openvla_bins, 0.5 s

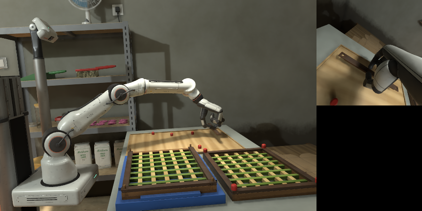R 323 138 1478, 8 99 14, 100 -8 -2, 4, tips 25 48 155, 26 83 157, 9 63 90, -14 59 80, -31 59 73. Base. Camera 1171, -6 -99 -14

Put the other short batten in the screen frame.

79 105 67 129 197 131 0 128 128 128 128 128 128 128 129 127 127 129 127 128 129 127 128 128 128
